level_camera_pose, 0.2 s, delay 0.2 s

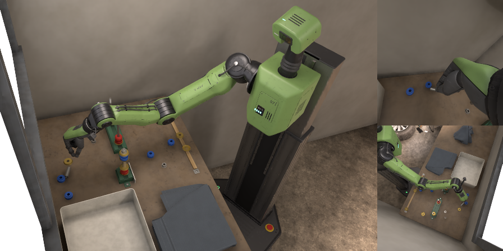R -293 1145 880, -2 98 -20, -96 4 26, 0, tips 15 41 125, 16 53 126, 6 43 69, -10 41 61. Base. Camera 2109, 8 73 68, 99 -11 0
R427786470498598480404504526000t500500500i500500500m500500500r500500500 B500500500

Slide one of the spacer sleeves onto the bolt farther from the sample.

R419804473501599488401503514018t500482500i499517500m500500505r500500505
